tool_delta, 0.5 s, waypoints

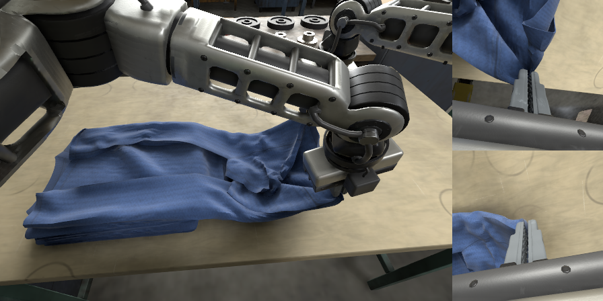R 201 325 425, -6 99 11, 100 5 6, 4. L 200 330 201, 29 95 12, 94 -30 15, 3. Base. Head 0 49. Camera 1252, 0 75 66, 100 0 0

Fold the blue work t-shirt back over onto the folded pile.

R509470419500497502498 L509501419500500497498 B500500500
